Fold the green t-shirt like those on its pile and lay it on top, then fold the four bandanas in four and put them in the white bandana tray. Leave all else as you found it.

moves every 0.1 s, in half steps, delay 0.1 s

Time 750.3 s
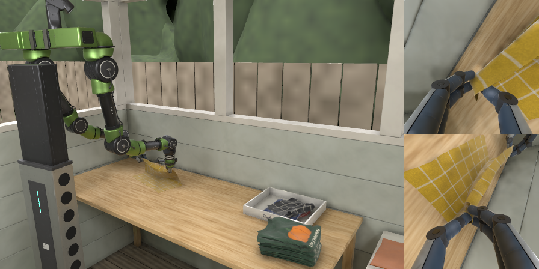C514 R445676746487564575486424563000t500494646i512502647m488504648e391610654 L394681812553561559503568427000t500508646i512498647m488496648e313602731

R540480535500510500500 L534480529501498494500
R538484531500508500500 L531486528501498494500
R538486531500508500500 L532488526501498494500
R534490529500508500500 L530492525501498494500
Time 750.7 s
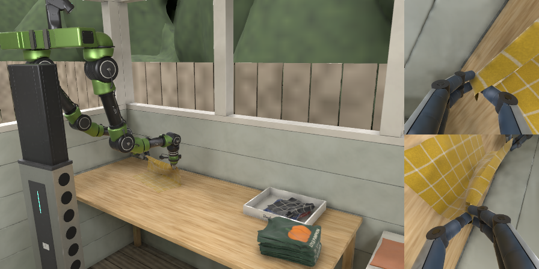C514 R452673752491565576489424564000t500494646i512502647m488504648e396609659 L400678817554559560506569427000t500508646i512498647m488496648e317598735

R532494526500508500500 L527494521500498496500
R524496519 L518496517
R512498511
hold
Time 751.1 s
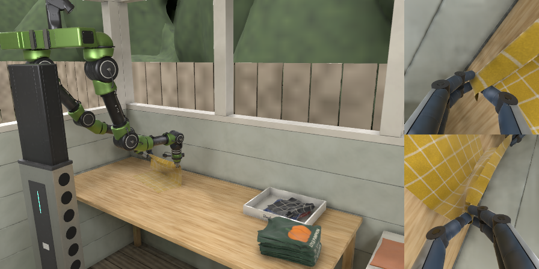C514 R457672756493564576492424564000t500494646i512502647m488504648e400608663 L404677820554558561508569428000t500508646i512498647m488496648e321594740

hold
hold
hold
hold
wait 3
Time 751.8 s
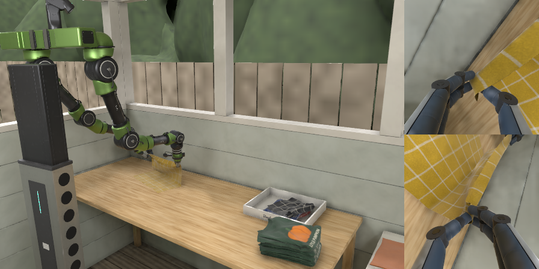C514 R457671756494564576492424564000t500494646i512502647m488504648e400608664 L404677820554558561508569428000t500508646i512498647m488496648e322593741

R496510495 L499508497
R495518493 L500516496
R492526489500498500500 L499522493502500501500
R491528486 L498524492
R490530485 L496526491502502501500
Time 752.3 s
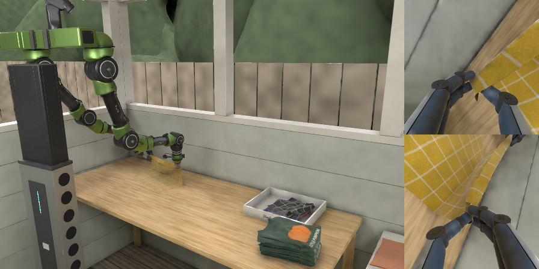C514 R457674755493564576492424564000t500494646i512502647m488504648e400608663 L404679820554558561508569428000t500508646i512498647m488496648e323592742

R488530485501498498500 L495526493
R485530485501496498500 L491528491
R482532483500494500500 L487528491503500499500
R477534483500494500500 L483530489
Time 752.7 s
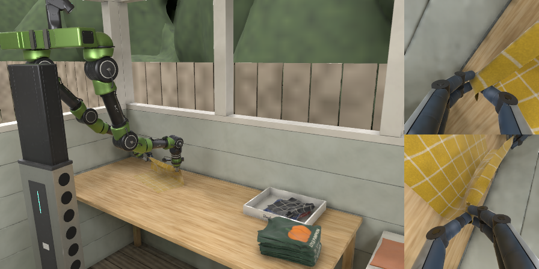C514 R455678753492564576490423564000t500494646i512502647m488504648e399608662 L404683819555557561507569428000t500508646i512498647m488496648e325591743

R474534481500494500500 L480530487
R472534481500494500500 L478532486
R470536480500494500500 L477532483
R468538479500492500500 L475532482501502503500
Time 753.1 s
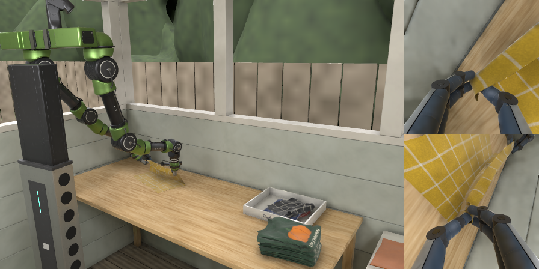C514 R451684750489564576488423563000t500494646i512502647m488504648e397609660 L401688817555557562508570429000t500508646i512498647m488496648e325591744

R467538478 L474530481
R466538475500492500500 L472530481500504504500
R464536474 L470528480499502506500
R464536474500492500500 L470528480499502506500
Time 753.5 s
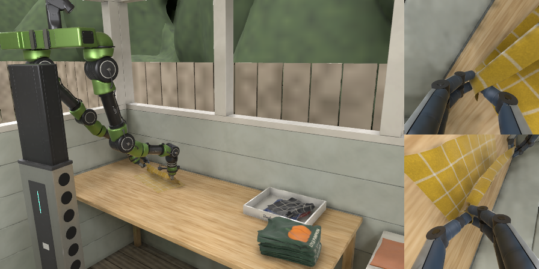C514 R447690747487564575486423563000t500494646i512502647m488504648e396609658 L397692814554557561506570429000t500508646i512498647m488496648e323592743

R464534474 L468526479499502506500
R464532474498494499500 L468526479499504506500
R464530474499494497500 L470524480499504506500
R464528474498494499500 L470522480499504506500
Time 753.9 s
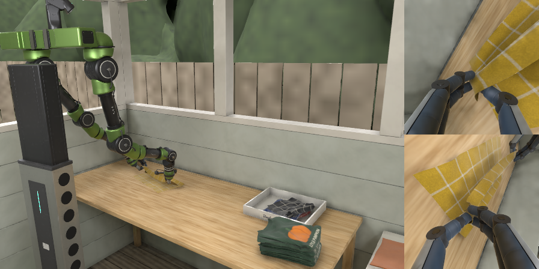C514 R441695743484564575484424562000t500494646i512502647m488504648e393610656 L393696811553560560502570428000t500508646i512498647m488496648e321595740

R464526474498494499500 L472522481498504508500
R467522478 L472520481498504508500
R467520478498496499500 L474518481500504509500
R468518479498496499500 L475516482500504509500
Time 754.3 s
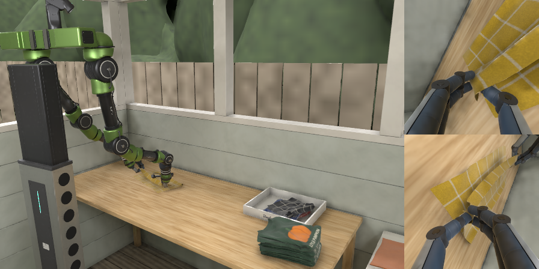C514 R435699738482565574482424563000t500494646i512502647m488504648e389611652 L388700807552563558497569428000t500508646i512498647m488496648e317598737

R470516480496496498500 L477514483498504508500
R472516481 L477514483498504508500
R474514481498496499500 L480512487499504506500
R475512482498496499500 L478514486499504506500
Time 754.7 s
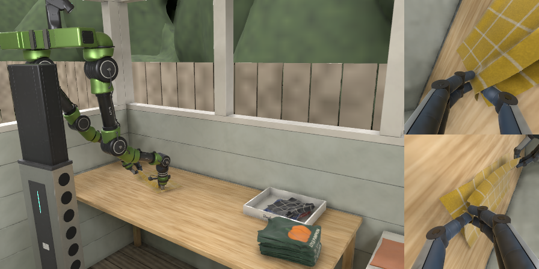C514 R431701735481566572480425563000t500494646i512501647m488504648e387611650 L385702805550565556492568427000t500508646i512498647m488496648e315599734

R475512482 L480512487499502506500
hold
hold
R495502497
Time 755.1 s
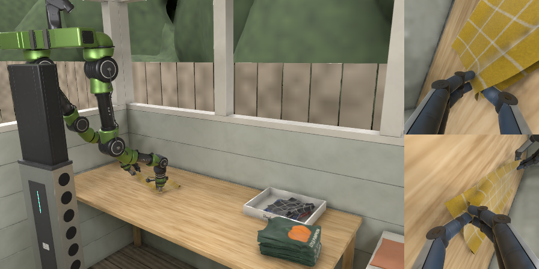C514 R428703733481567572479426564000t500494646i512501647m488504648e385611648 L383703803549567556490568427000t500508646i512498647m488496648e314600733

hold
L498502499
hold
Lt500489495
R495500497t500505497i500498498m500496497 L499500502t500494496i500502498m500504497
R488498496t500495499i500508499m500506498 Lt500503498i500492499m500494499
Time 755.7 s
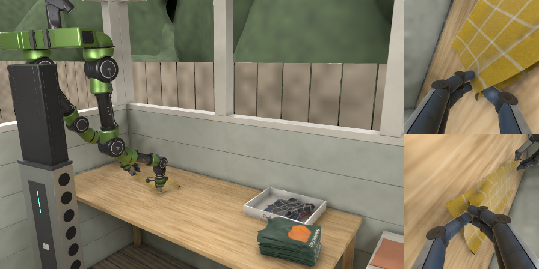C514 R428703733481567572479426564000t500494646i512502647m488504648e385611648 L382703803549567556490568427000t500508646i512498647m488496648e314601733

R483498493t500488500i500515500m500512499 L500498504t500510499i500489499m500487499
R483496493t500487500i500516499m500513499 L498496504t500511500i500485500m500485500
R487496495i500511500 L498496504m500490501
R491496500t500496500i500505500m500505500 L498496504i500494500m500495500
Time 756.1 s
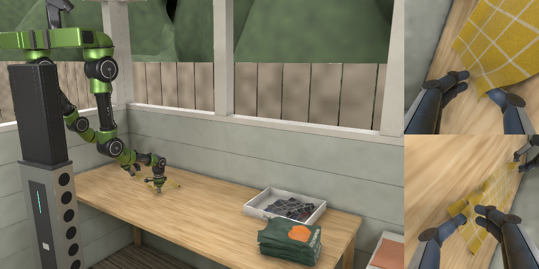C514 R426702732481567572479426564015t500483645i512515646m488515646e384611646 L383703804549567556490568427015t500517645i512486646m488485646e314601733

R494496503 L500498504t500501500i500498500
L499498506
R497496505 L499496506
R498496504
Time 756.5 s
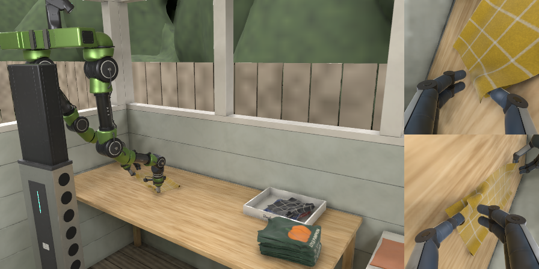C514 R425701732481567572479426564020t500481645i512518646m488518646e383611645 L383702805549567556490568427020t500519645i512482646m488482646e314600733

hold
hold
hold
hold
R497500480 L482502500
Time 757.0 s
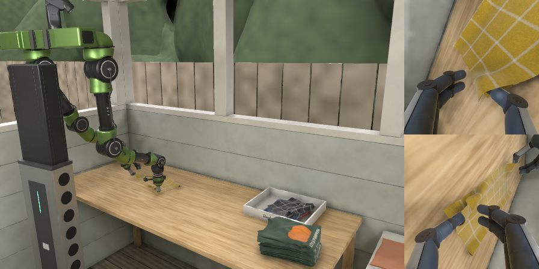C514 R425701733481567572479426564020t500481645i512518646m488518646e383611645 L383701805549567556490568427020t500519645i512482646m488482646e314601733

R494500460 L464504499
R492492439 L444502500
R492482430499500502500 L436494500
R499472438496506503500 L436484498498500499500
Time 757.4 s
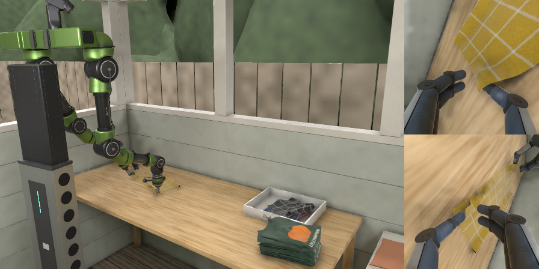C514 R425700727480567572479426564020t500481645i512518646m488518646e381611643 L378702805549567556490568427020t500519645i512482646m488482646e310602731

R504466454493512505500 L441474496496496498500
R507464470489520508500 L453470495490490497500
R509462478487526511500 L464468495484486496500
R509462482486530513500 L473466495479482493500
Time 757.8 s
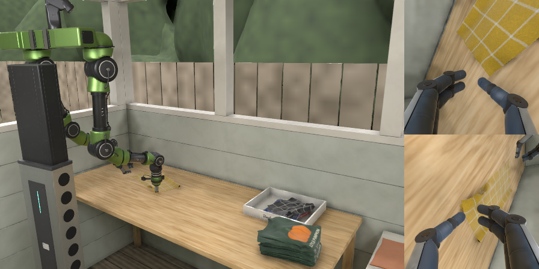C514 R426694719484570570487428568020t500481645i512518646m488518646e375611637 L368697804548569555493565424020t500519645i512482646m488482646e302607723

R509462487485534515500 L479466493476480494500
R507466488484534517500 L480466494474478493500
R506468489483534516500 L483468493474478493500
R505472491484530514500 L487470495476478494500
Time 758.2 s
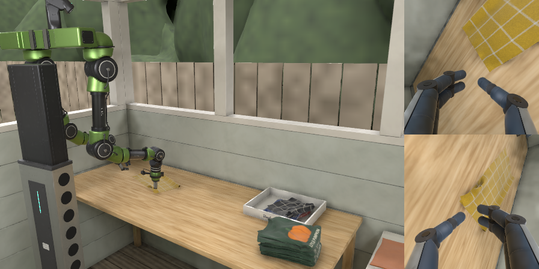C514 R427689717490573567504433574020t500481645i512518646m488518646e374611637 L365692803545574551503556417020t500519645i512482646m488482646e300608722

R505476496486528513500 L490472497478480495500
R504482497487526511500 L494474499480482494500
R501486498489524512500 L496478498480484494500
R500490500490522510500 L496480498482486495500
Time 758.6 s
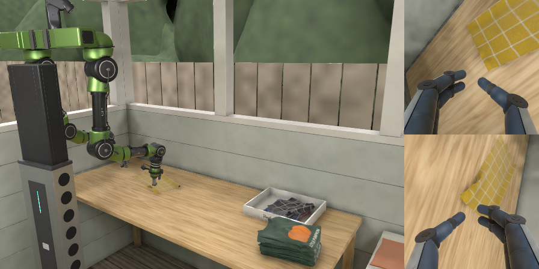C514 R428685716495578562521440577020t500481645i512518646m488518646e375611637 L364688802542578546515544411020t500519645i512482646m488482646e298608721

R500492500491520509500 L497484501484486496500
R500496500493514505500 L497488501
hold
hold
